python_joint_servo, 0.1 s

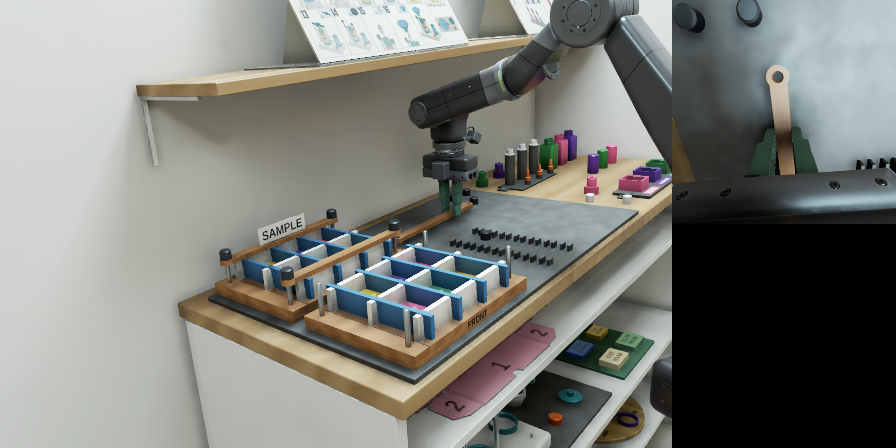R joints -19 48 60 0 72 -93, 663 142 31, 0 0 -100, -93 -38 0, 17. Torso joints 327. Base. Camera -386 845 414, 88 -36 -30, -40 -91 -9
arm.servo_j([-0.338, 0.835, 1.044, -0.004, 1.259, -1.620])
arm.gripper.move(0.017)
torso.move(0.327)
base.move(0.000, 0.000, 0.000)

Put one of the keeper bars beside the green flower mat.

arm.servo_j([-0.345, 0.750, 1.135, -0.004, 1.253, -1.614])
arm.gripper.move(0.000)
